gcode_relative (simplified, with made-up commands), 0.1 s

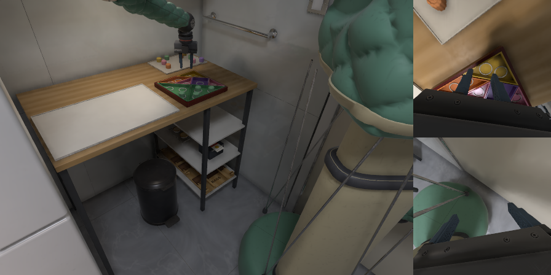R 23 -272 448, 40 -1 -92, -4 -100 -1, 110. L 623 561 922, -1 -1 -100, -8 -100 1, 40. Base. Camera -589 512 1405, 79 -5 -62, -3 -100 4

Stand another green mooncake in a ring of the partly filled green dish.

T2 G91 G1 X28.7 Y-1.5 Z0.1
